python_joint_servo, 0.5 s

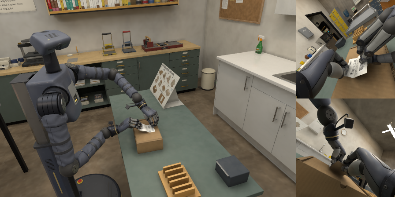R joints 0 15 -55 103 -96 -58 97, 473 -27 922, 91 -2 -42, 42 -1 91, 0, tips 15 40 125, 21 51 126, 4 53 125, -13 47 121, -27 49 110. L joints 69 32 -97 91 58 -15 14, 558 -21 895, 18 -30 -94, -47 81 -35, 0, tips 12 -47 120, 18 -52 126, 3 -49 123, -13 -51 122, -27 -53 109. Torso joints 748. Base. Camera 395 -1054 1664, 12 87 -47, 98 -17 -6
right.servo_j([-0.008, 0.258, -0.965, 1.800, -1.674, -1.017, 1.685])
right.gripper.move(0.000)
right.move_thumb(0.015, 0.040, 0.125)
right.move_index(0.021, 0.051, 0.126)
right.move_middle(0.004, 0.053, 0.125)
right.move_ring(-0.013, 0.047, 0.121)
right.move_little(-0.027, 0.049, 0.110)
left.servo_j([1.197, 0.562, -1.699, 1.596, 1.007, -0.264, 0.252])
left.gripper.move(0.000)
left.move_thumb(0.012, -0.047, 0.120)
left.move_index(0.018, -0.052, 0.126)
left.move_middle(0.003, -0.049, 0.123)
left.move_ring(-0.013, -0.051, 0.122)
left.move_little(-0.027, -0.053, 0.109)
torso.move(0.748)
base.move(0.000, 0.000, 0.000)

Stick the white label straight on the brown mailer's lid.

right.servo_j([-0.010, 0.258, -0.970, 1.789, -1.684, -1.023, 1.699])
right.move_thumb(0.016, 0.048, 0.122)
right.move_index(0.020, 0.046, 0.124)
right.move_middle(0.004, 0.051, 0.124)
right.move_little(-0.027, 0.050, 0.110)
left.servo_j([1.129, 0.607, -1.616, 1.699, 0.884, -0.353, 0.326])
left.move_thumb(0.019, -0.070, 0.109)
left.move_index(0.019, -0.033, 0.117)
left.move_middle(0.005, -0.042, 0.121)
